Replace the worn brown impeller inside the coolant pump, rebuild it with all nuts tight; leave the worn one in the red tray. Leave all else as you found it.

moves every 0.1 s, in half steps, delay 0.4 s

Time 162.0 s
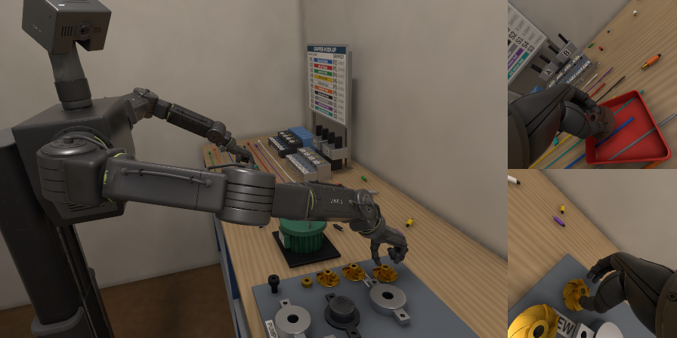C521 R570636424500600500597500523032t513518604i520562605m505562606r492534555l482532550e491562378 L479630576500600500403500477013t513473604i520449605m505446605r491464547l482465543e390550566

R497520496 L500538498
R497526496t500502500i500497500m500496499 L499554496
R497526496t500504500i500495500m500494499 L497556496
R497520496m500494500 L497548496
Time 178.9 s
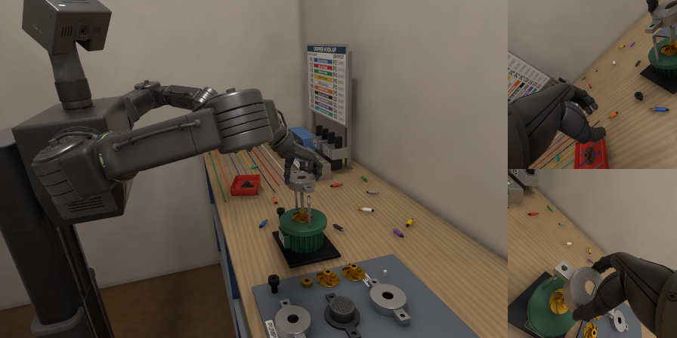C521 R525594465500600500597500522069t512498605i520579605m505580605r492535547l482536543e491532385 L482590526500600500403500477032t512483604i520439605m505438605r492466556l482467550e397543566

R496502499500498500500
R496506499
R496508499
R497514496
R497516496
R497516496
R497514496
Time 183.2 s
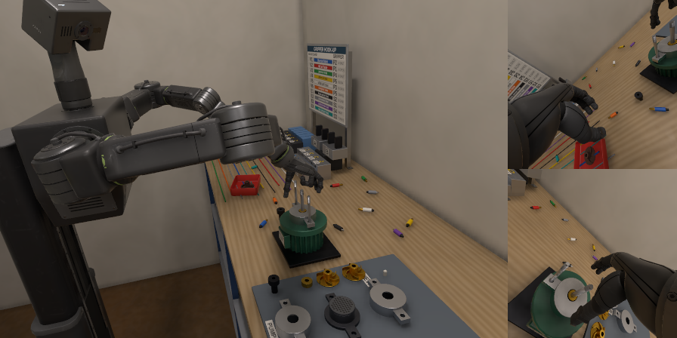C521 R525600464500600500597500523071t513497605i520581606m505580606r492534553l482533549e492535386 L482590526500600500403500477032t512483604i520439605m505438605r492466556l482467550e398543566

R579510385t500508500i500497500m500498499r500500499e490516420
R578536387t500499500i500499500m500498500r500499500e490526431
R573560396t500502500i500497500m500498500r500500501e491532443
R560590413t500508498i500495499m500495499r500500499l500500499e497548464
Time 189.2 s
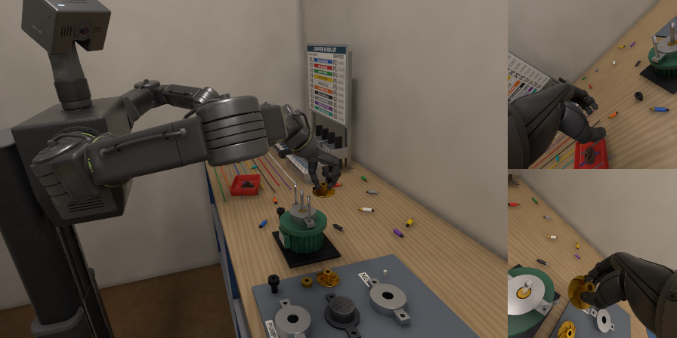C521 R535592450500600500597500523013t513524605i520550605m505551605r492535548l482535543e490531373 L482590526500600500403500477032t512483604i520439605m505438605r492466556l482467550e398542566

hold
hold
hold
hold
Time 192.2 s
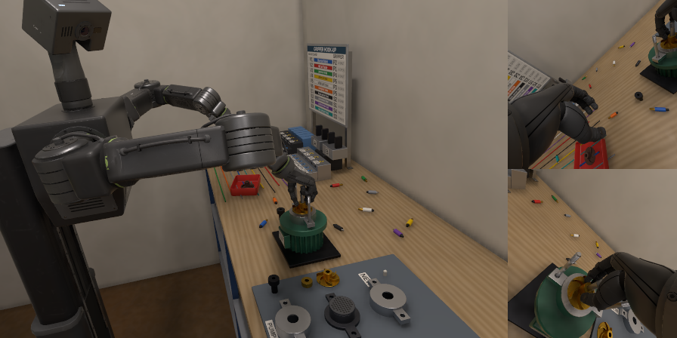C521 R524612465500600500597500523017t512523605i520552606m506553606r491535547l482535543e493541388 L482590526500600500403500477032t512483604i520439605m505438605r492466556l482467550e398542566

R532452443t501483499i500518499m500517499
R550472415t501483499i500518499m500517499r500500504l501500501
R563486394t500484498i500516499m500517499e490498416
R567498383500502500500i500509500r500500502l500500501e487504413
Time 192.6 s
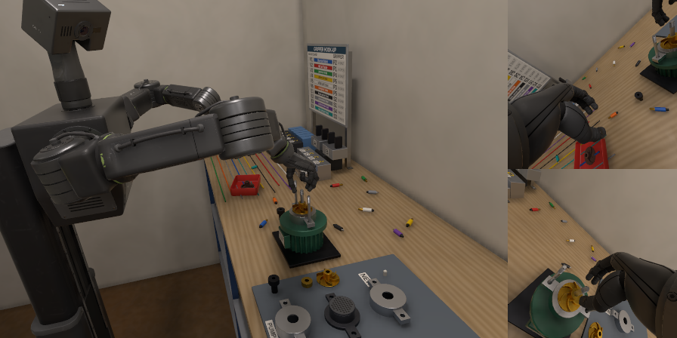C521 R525600464500600500597500523033t512515605i520561606m506561606r491535549l482534545e492534386 L482590526500600500403500477032t512483604i520439605m505438605r492466556l482467550e398542566

R568506381i500505499l500500501e483508416
R569512383t500498500l500500501e483516422
R569520383l500500501e482522428
R567530385l500500501e481526434
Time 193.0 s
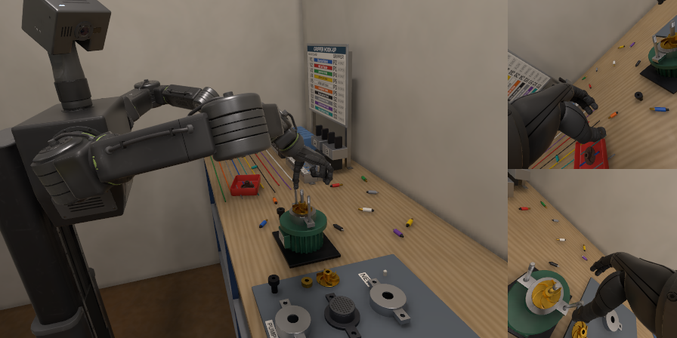C521 R533594451500600500597500523081t513493604i520586605m506586605r491534554l482533547e490532371 L482590526500600500403500477032t512483604i520439605m505438605r492466556l482467550e398542566

R565542387e483530444
R562556392l501500501e488536458
R559568397e492536471
R553584406
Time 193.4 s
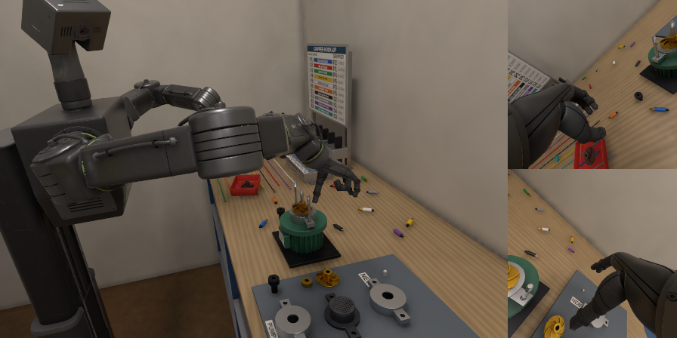C521 R543596434500600500597500523081t512489603i520586605m506589605r491534555l482533548e487534362 L482590526500600500403500477032t512483604i520439605m505438605r492466556l482467550e398542566

R547596417
R539606429
R532612443
R524606457500502498500
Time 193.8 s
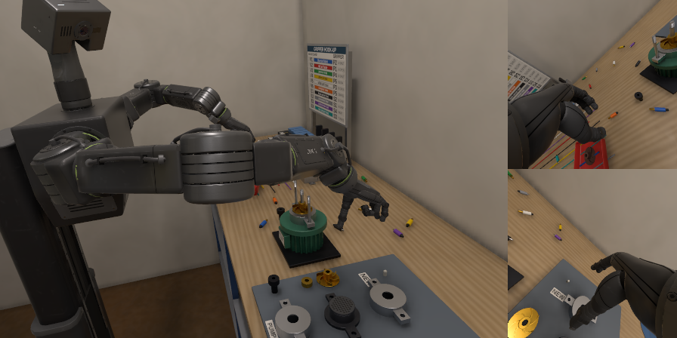C521 R553604416499600500597500523081t512489603i520585605m506589605r491534555l482533549e485539353 L482590526500600500403500477032t512483604i520439605m505438605r492466556l482467550e398542566

R517596470
R509572484e507540523
R501550494e506526519
R498526498
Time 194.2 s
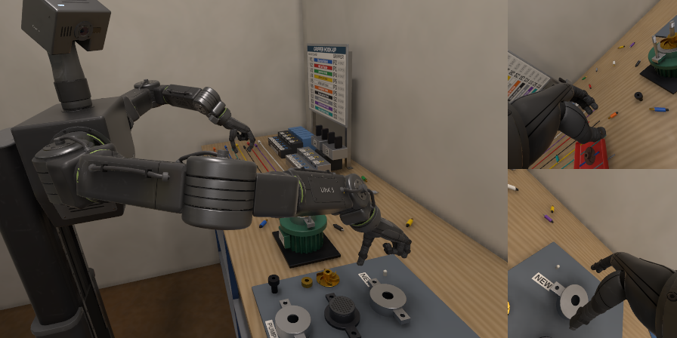C521 R561623403499600500597501523081t512489603i520585605m506589605r491534555l482533549e485550353 L482590526500600500403500477032t512483604i520439605m505438605r492466556l482467550e398542566

hold
hold
hold
R498506500500498500500
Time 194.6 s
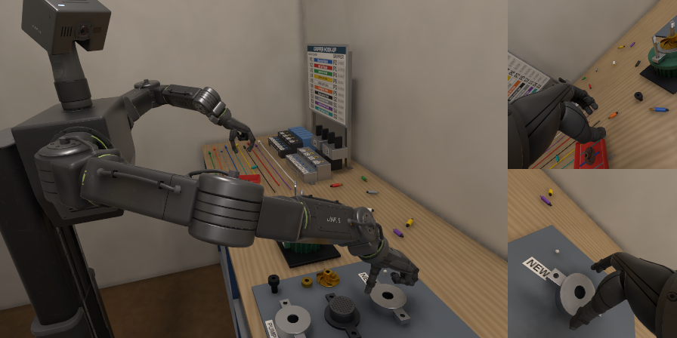C521 R563635399500600500598500522081t512489603i520585605m506589605r491534555l482533549e486556356 L482590526500600500403500477032t512483604i520439605m505438605r492466556l482467550e398542566

R498514500
R498524500
R496532501t500503501i500499500m500496500
R496532499t500508501i500494500m500491500
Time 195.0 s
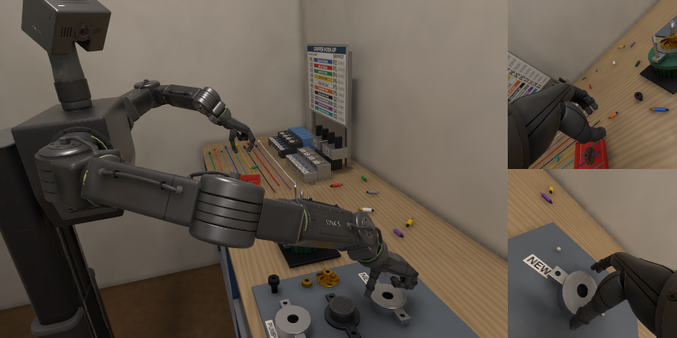C521 R563636400500600500598500522081t512489603i520585605m506589605r491534555l482533549e486556356 L482590526500600500403500477032t512483604i520439605m505438605r492466556l482467550e398542566

R498524498t500511501i500491499m500487500
R496514499t500511500i500493499m500494500
Rt500501500i500505499m500499500
Rt500511502i500497501m500495500r500500499
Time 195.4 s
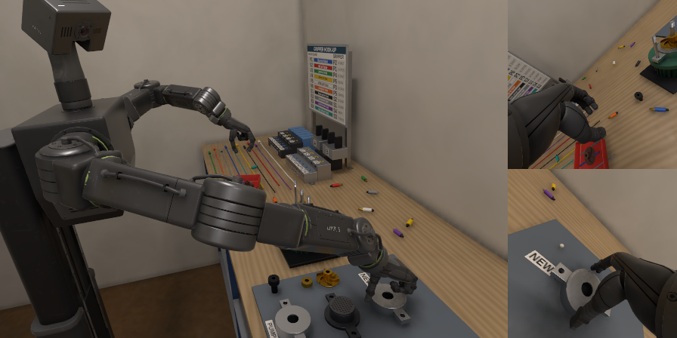C521 R563641400500600500597500523079t512493604i520582606m506585605r491534555l482533549e486559358 L482590526500600500403500477032t512483604i520439605m505438605r492466556l482467550e398542566

Rt501521502i499489502m499488500r500500497l500500498
Rt501530500i499485502m499484499
Ri499487501
Rm500484499r500500498l501500498
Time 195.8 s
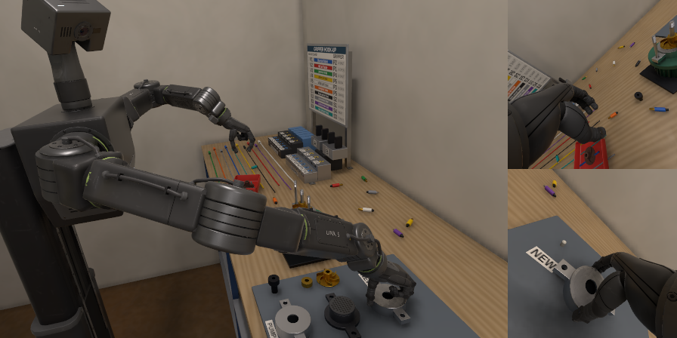C521 R562642400500600500597500523073t512497604i520582605m506581605r491534555l482533549e486560358 L482590526500600500403500477032t512483604i520439605m505438605r492466556l482467550e398542566

Rt502529499r500500498
R498496498r500500498l501500498
R498488498
R500472498r500500498l500500498
R500452500
R498424500e499454484
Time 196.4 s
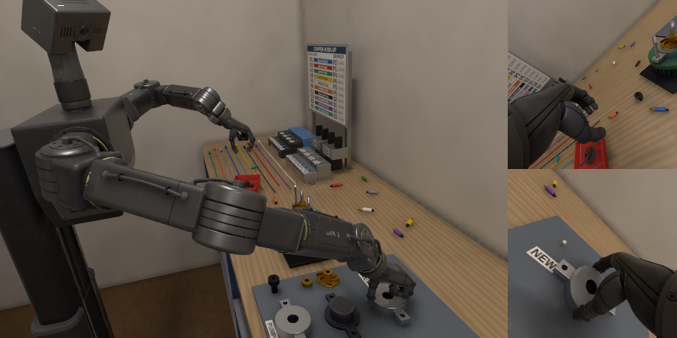C521 R563642400500600500597500523069t512498605i520580606m505580605r491534552l482533546e486560358 L482590526500600500403500477032t512483604i520439605m505438605r492466556l482467550e398542566

R494402499t501528499r500501498l500501499
R494394499
R496400499
R498420500
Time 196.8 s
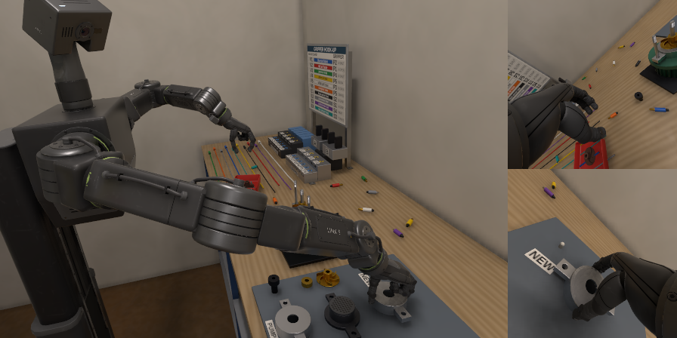C521 R563638400500600500597500523069t513499605i520580606m505580605r492534549l482533544e486557356 L482590526500600500403500477032t512483604i520439605m505438605r492466556l482467550e397542566

R498444500
R496468501
hold
hold
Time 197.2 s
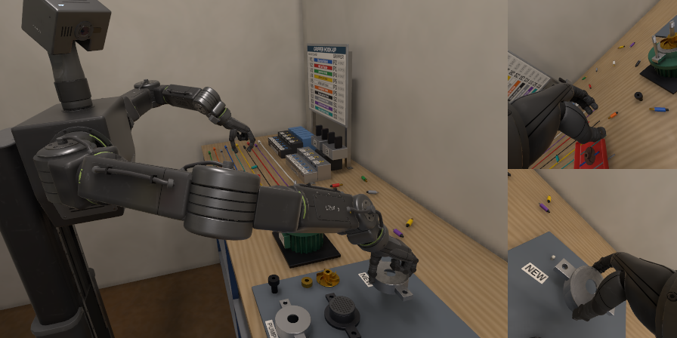C521 R563623399500600500597500523069t513499605i520580606m505580605r492535548l482534543e484548352 L482590526500600500403500477032t512483604i520439605m505438605r492466556l482467550e397542566

hold
hold
R494486503t500528499r500501499l500501499
R492476510
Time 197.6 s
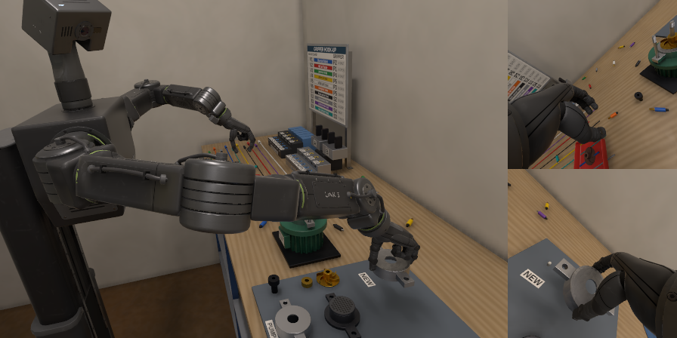C521 R563618400500600500597500523069t513499605i520580606m505580605r492535548l482534543e484547351 L482590526500600500403500477032t512483604i520439605m505438605r492466556l482467550e398542566

R484458522
R476442535
R465426552e499460504
R456416568e503452514
R447416582
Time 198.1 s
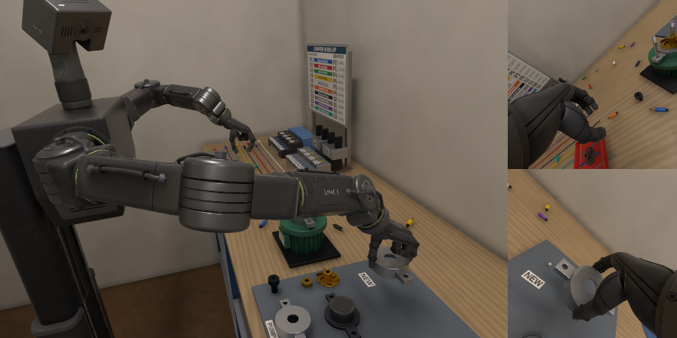C521 R562616400500600500597500523069t513499605i520580606m505580605r492535547l482535542e484546351 L482590526500600500403500477032t512483604i520439605m505438605r492466556l482467550e397542566

R439422594
R435436603
R431448607e516468550
R428462612e518470560
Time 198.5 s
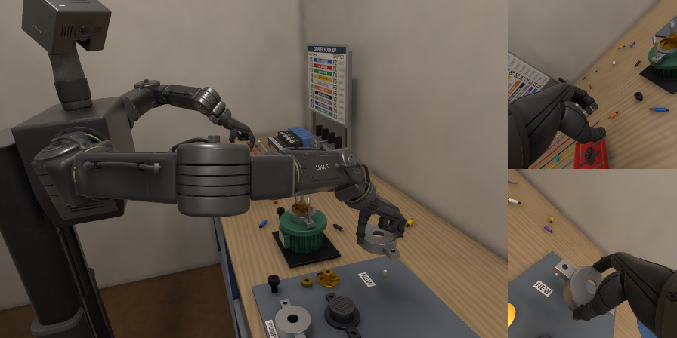C521 R557605409500600500597500523069t512499605i520580606m505580605r492535547l482535542e483541351 L482590526500600500403500477032t512483604i520439605m505438605r492466556l482467550e397542566

R426472612e520474569
R427482614e521484577
R427490614e521488584
R427494614e517492588
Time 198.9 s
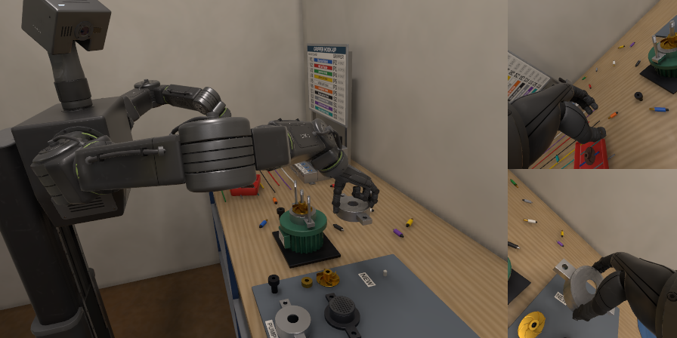C521 R547595426500600500597500522069t512499605i520580606m505580605r492535547l482535542e485535356 L482590526500600500403500477032t512483604i520439605m505438605r492466556l482467550e398542566

R428496610e514494591
R436500598e510500584
R445502582e507500576
R460508557e503502558
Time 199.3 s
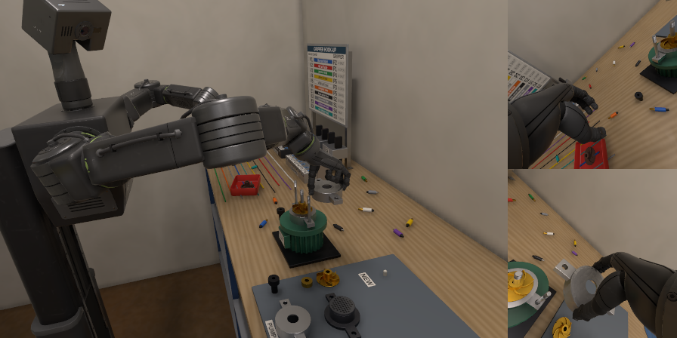C521 R535593447500600500597500523069t512499605i520580606m505580605r492535547l482535542e489531371 L482590526500600500403500477032t512483604i520439605m505438605r492466556l482467550e398542566

R474510536
R487508515
hold
R496498499
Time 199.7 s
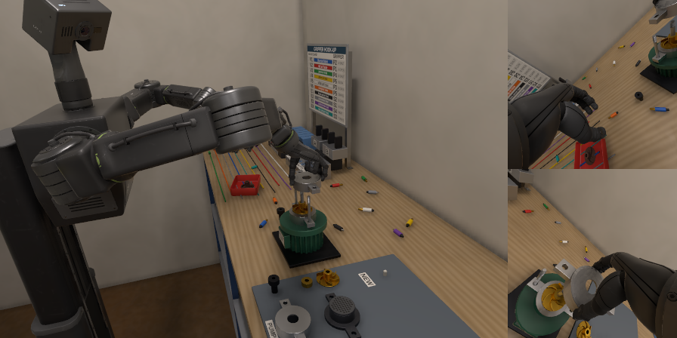C521 R527593461500600500597500523069t512499605i520580606m505580605r492535547l482535542e491530381 L482590526500600500403500477032t512483604i520439605m505438605r492466556l482467550e398542566

hold
hold
hold
R497498496
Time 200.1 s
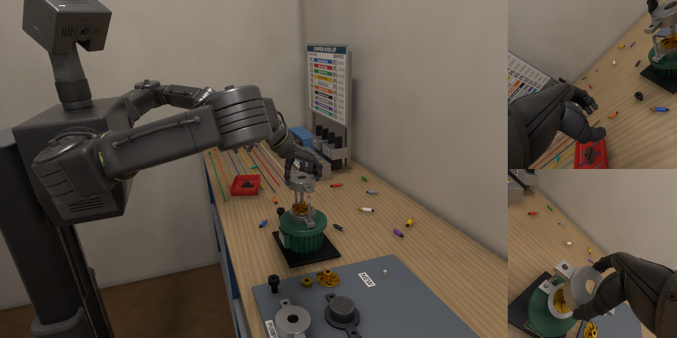C521 R525595465500600500597500523069t512499605i520580606m505580605r492535547l482535542e491531386 L482590526500600500403500477032t512483604i520439605m505438605r492466556l482467550e398542566

R497502496500498500500
R497506494
R495510497
R495514497
R498516498
R497514496
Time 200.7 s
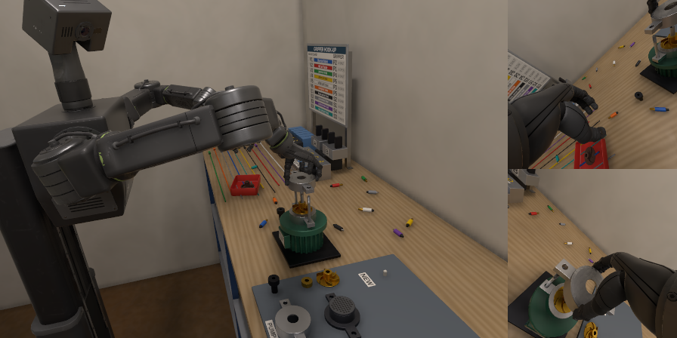C521 R524595465500600500597500523069t512499605i520580606m505580605r492535547l482535542e491531386 L482590526500600500403500477032t512483604i520439605m505438605r492466556l482467550e398542566

R497512496
R497506496
hold
hold
